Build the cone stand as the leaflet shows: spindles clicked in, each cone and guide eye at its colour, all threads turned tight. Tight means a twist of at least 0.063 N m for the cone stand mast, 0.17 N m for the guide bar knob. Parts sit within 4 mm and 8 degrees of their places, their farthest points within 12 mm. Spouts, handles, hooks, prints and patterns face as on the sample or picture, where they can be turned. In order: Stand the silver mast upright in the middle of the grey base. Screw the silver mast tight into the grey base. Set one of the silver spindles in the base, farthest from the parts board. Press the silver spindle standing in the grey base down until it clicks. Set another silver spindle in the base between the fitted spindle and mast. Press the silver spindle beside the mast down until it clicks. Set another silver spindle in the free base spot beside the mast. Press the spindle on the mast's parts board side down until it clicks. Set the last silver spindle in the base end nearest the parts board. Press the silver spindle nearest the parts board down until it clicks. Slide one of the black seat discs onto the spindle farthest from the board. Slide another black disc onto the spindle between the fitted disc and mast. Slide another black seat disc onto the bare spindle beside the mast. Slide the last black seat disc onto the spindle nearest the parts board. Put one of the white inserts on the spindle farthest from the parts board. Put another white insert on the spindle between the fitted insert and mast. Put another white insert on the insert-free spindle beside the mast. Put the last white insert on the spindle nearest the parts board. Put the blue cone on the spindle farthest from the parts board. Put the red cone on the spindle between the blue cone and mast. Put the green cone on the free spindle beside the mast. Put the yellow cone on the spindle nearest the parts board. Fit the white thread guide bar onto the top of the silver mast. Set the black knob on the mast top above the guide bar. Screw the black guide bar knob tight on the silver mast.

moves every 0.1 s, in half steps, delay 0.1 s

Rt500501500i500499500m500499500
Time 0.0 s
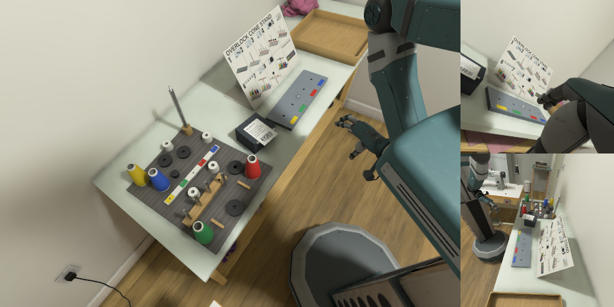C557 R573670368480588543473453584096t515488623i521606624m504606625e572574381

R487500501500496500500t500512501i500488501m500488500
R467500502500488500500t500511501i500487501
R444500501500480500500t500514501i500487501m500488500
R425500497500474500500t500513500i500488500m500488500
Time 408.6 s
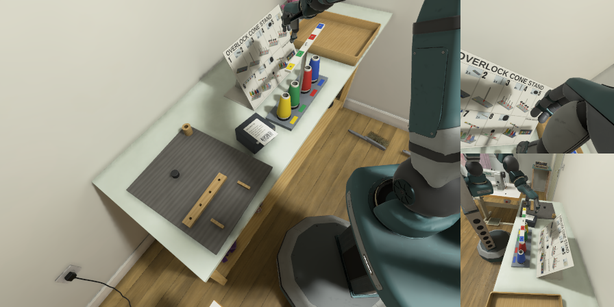C557 R532628451496599516474483595040t515519624i521574625m504575625e565537342

R416530436496482501500m500501500
R416530434496482499500m500501500
R416530434496482499500
R416530436496482499500
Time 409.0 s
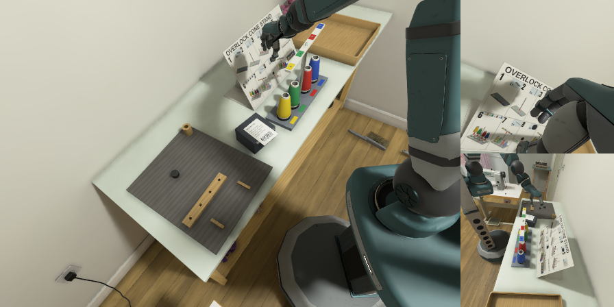C557 R515635437495599514461486591041t515519624i521574625m504575625e560536339

R416530436496480499500
R416530434496480499500
R416530434496480499500
R416528434496480499500
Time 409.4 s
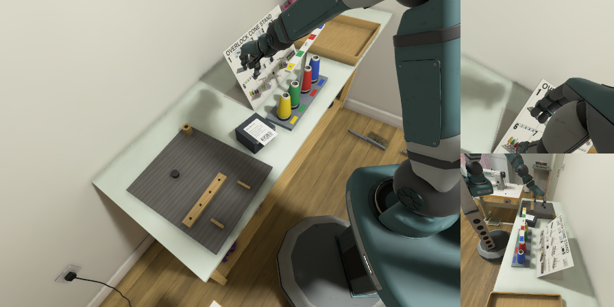C557 R498641423495599510448488585041t515519624i521575625m504575625e554537337

R414528434496480499500
R414530434496480499500
R416530434496480499500
R416530434496480499500
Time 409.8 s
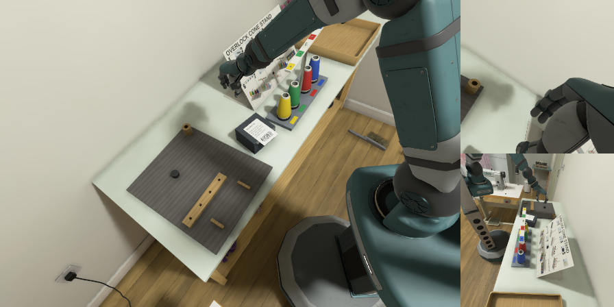C557 R480648410495600507436491576041t515519624i521575625m504575625e546539336

R416528434498480499500
R416530434499480498500
R416532434497480497500
R418534435496482499500
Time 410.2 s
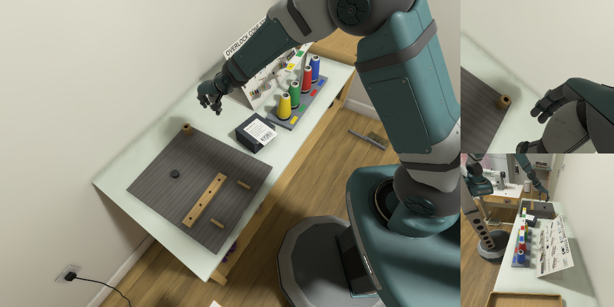C557 R462654396496600505425494566041t515519624i521575625m504575625e537543335

R418536435498482499500
R420540435498482499500
R422544436499484498500
R425550439499484498500
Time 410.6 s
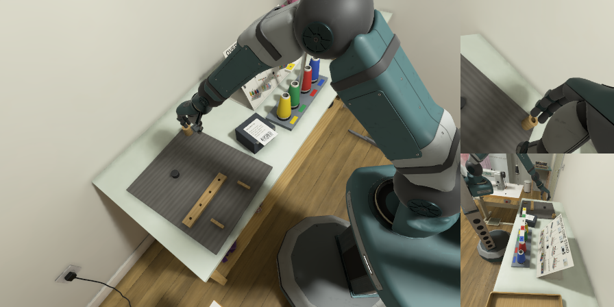C557 R445662382497600502416496555041t515518624i521575625m504575625e526550333

R429556442499486498500
R432564445498488499500
R441572451498488499500
R449578459500490500500
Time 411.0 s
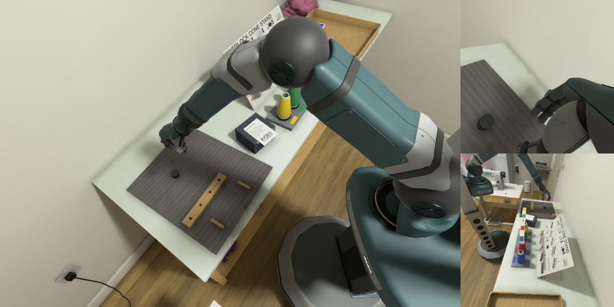C557 R430675370499600501411499545041t515518624i521575625m504575625e514561331

R463576469500492500500
R475572479
R487558488500498500500
R495544495
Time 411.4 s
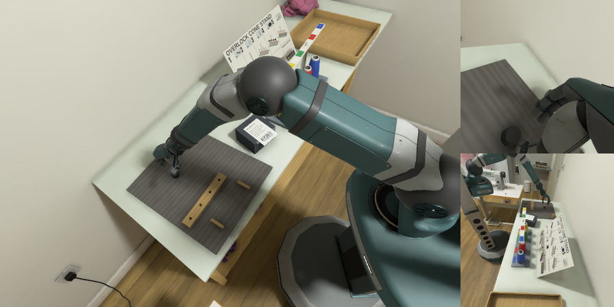C557 R421691363500600500408500540041t515518624i521575625m504575625e505575330

R499524498
hold
hold
hold
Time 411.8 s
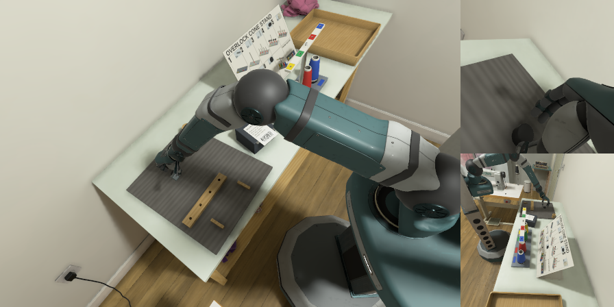C557 R420697362500600500408500539041t515518624i521575625m504575625e503580331

hold
R502512501
R502524501
R502528501
R500524500
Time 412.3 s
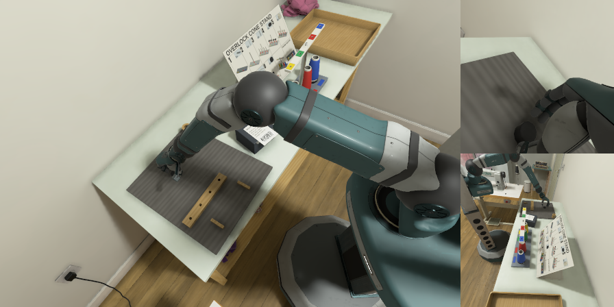C557 R421699362500600500408500539041t515518624i521575625m504575625e503582331

R500514500
hold
hold
Rt500505500i500495500m500495500
hold
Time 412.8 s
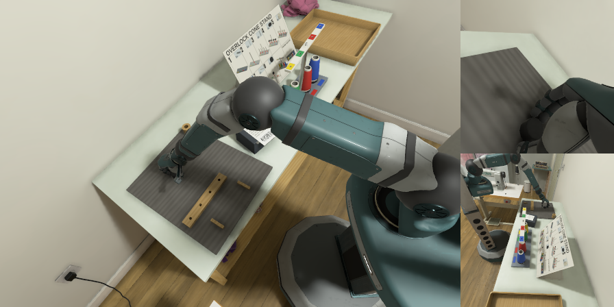C557 R421703362500600500408500539041t515518624i521575625m504575625e502584331

Rt500505500i500495500m500495500
Rt500504500i500495500m500495500
Rt500504500i500495500m500495500
Rt500504500i500495500m500495500
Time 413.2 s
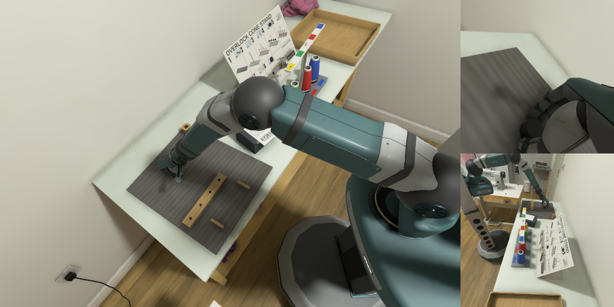C557 R421703362500600500408500539030t515524624i521569625m504569625e502584331

Rt499500500i500498500m500495500
Rt500503499m500499499
Rt500506498i500497499
hold
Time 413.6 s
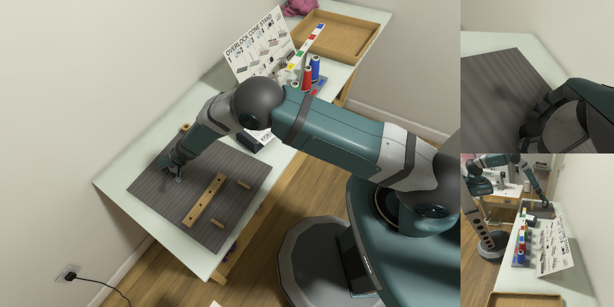C557 R421703363500600500408500539026t515524625i521566626m504565626e502584331

Rt500506499i500496499m500498500
hold
Rm500497499
hold
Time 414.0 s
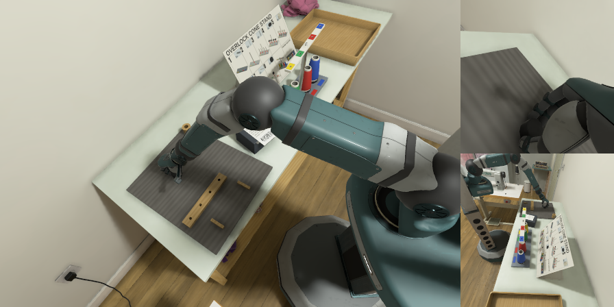C557 R421703362500600500408500539024t515526624i522565625m504566626e502584331

hold
R502480501
R503460503
R516440510500504500500
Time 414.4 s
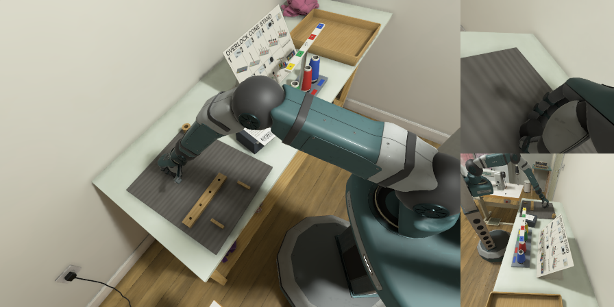C557 R421702363500600500408500539024t515526624i522565625m504566625e502583331

R530428520500506500500
R545424533500508500500
R558430540500510500500
R566438547500512500500
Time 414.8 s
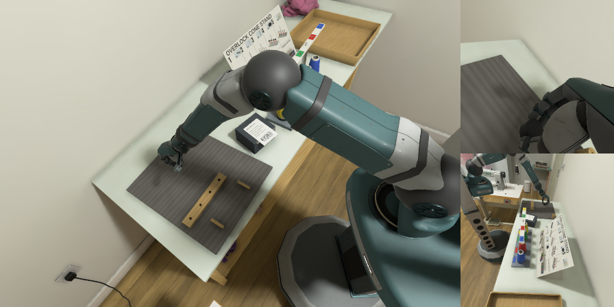C557 R427687367500600500410500543024t515526624i522565625m504566625e509570332

R571444552499514498500
R576450556499516498500
R578454556500516500500
R580454559500516500500
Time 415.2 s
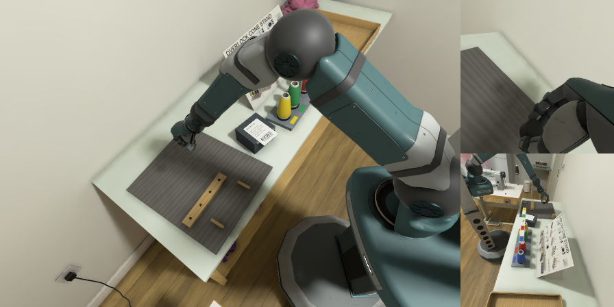C557 R440676376500600500414500551024t515526624i522565625m504566625e519557334

R580456559501516498500
R580456559501516498500
R580456559501518498500
R580456559498518499500
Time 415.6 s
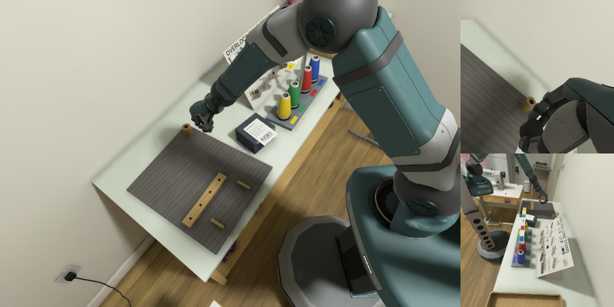C557 R459665389500600500422500562024t515526624i522565625m504566625e531548336

R580458557500518500500
R580456559500518500500
R582456559501518498500
R582456559501518498500
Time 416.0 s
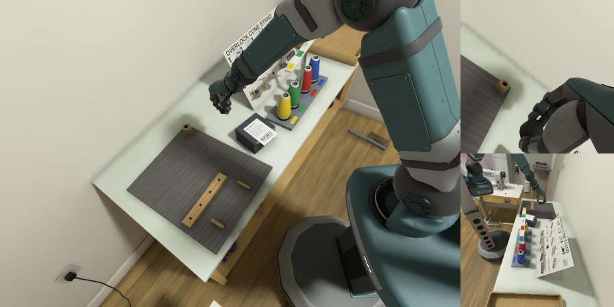C557 R476655401500600500432500573024t515526624i522565625m504566625e542541336

R580458557498520499500
R580456557500520500500
R582456559500518500500
R582456557501518498500
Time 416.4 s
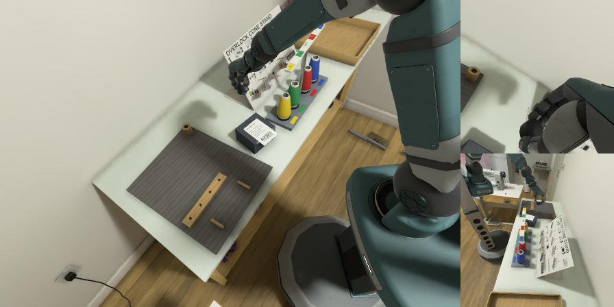C557 R492646413500600500443500582024t515526624i522565625m504566625e551537336

R582456557500518500500
R582456559500520500500
R582456559500520500500
R582456557501518498500
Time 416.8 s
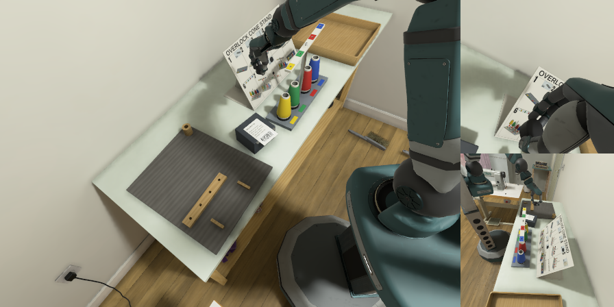C557 R509636425500600500455500590024t515526624i522565625m504566625e558535336

R582456557501518498500
R582456557500518500500
R582458557500518500500
R582464557501516498500
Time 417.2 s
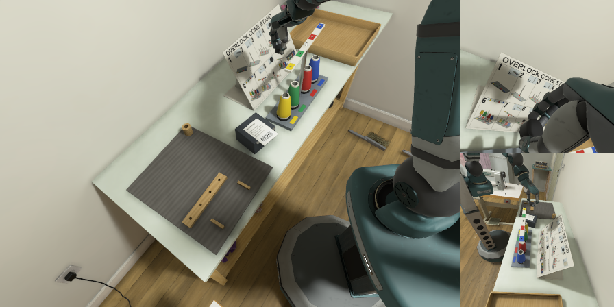C557 R526627437500600500468500595024t515526624i522565625m504566625e564534337

R583470555501516498500
R575484551500516500500
R565500544500514500500
R549518532502508499500
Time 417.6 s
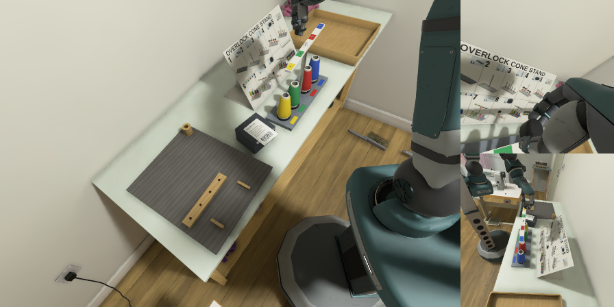C557 R543620449500600499480501598024t515526624i522565625m504566625e568536341

R534532521502506499500
R520538511
R509536505500502500500
R504522501
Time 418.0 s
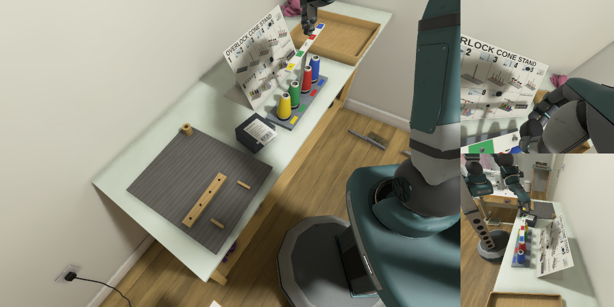C557 R551626454500600500485500599024t515526624i522565625m504566625e570539346

hold
hold
hold
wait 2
R500506500
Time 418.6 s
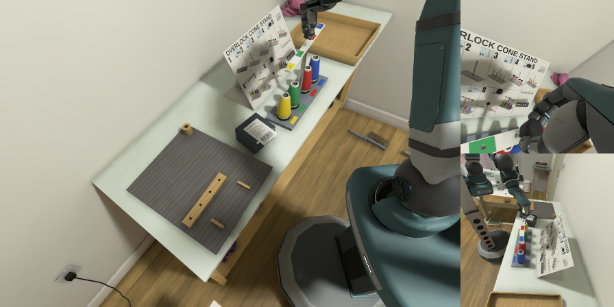C557 R551629455500600500486500599024t515526624i522565625m504566625e570539347

R498512499
R498514501
R498514501
R500516500
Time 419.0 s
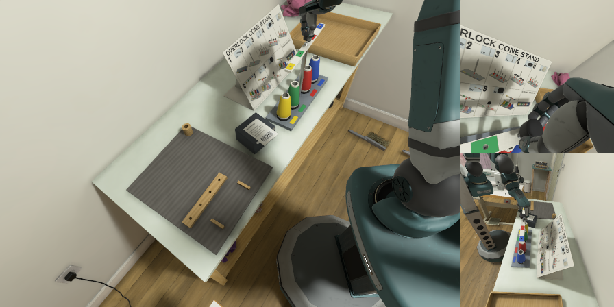C557 R551631455500600500486500599024t515526624i522565625m504566625e570540348

R500516500
R500512500
R500508500
R500504500
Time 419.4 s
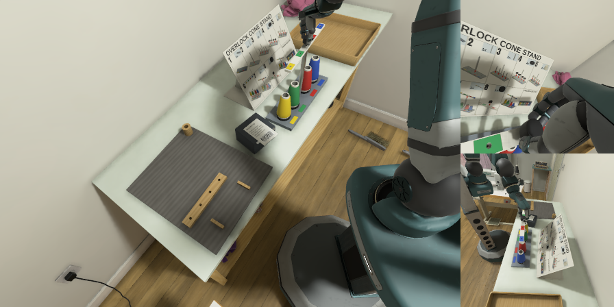C557 R551634455500600500486500599024t515526624i522565625m504566625e570541349

R501504498
R501506498
R500504500
R500504500
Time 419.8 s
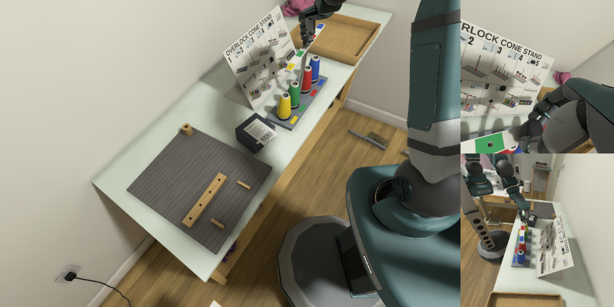C557 R551635455500600500486500599024t515526624i522565625m504566625e570541350

hold
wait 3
R500500500
R500504500499502502500
R500504500499504502500
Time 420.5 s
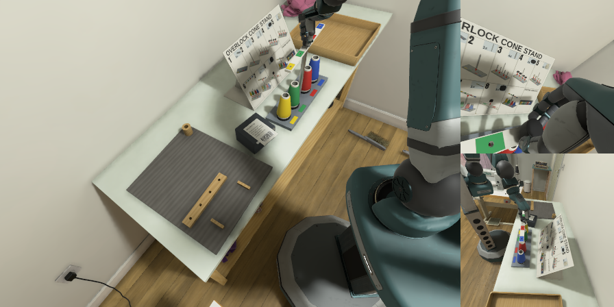C557 R551636455500600500486500599024t515526624i522565625m504566625e569541350

R500504500499504504500
R500504500498508506500
R502502501498512508500
R502500499499516512500
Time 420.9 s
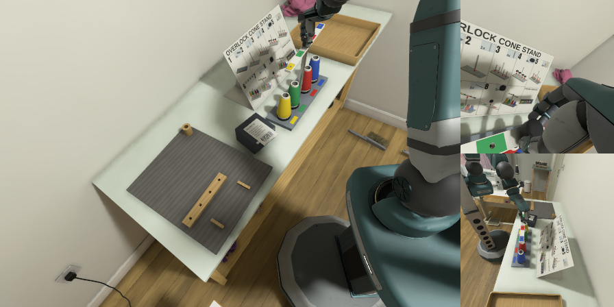C557 R551637455497600499490500599024t515526624i522565625m504566625e570542350

R502500499500520515500t502506499i499497499m501498500
R504500499502524517500
R504500499501526519500
R502500499502524517500
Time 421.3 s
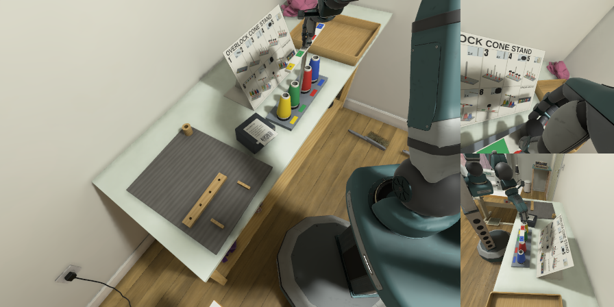C557 R551637455487599501504500600024t516526624i521565625m504566625e570541350

R502500499502520515500
R502500499501516513500
R502500499502512509500
R501498498501506504500
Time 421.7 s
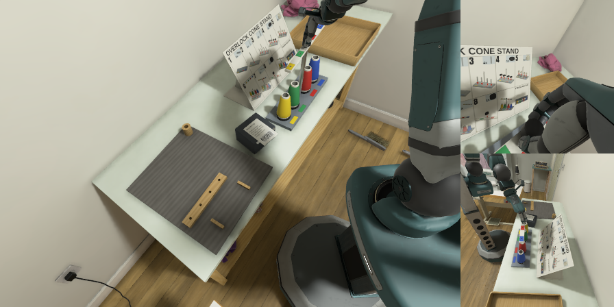C557 R551637455476597505520500598024t516526624i521565625m505566625e571541349

R500498500499502502500
hold
hold
hold
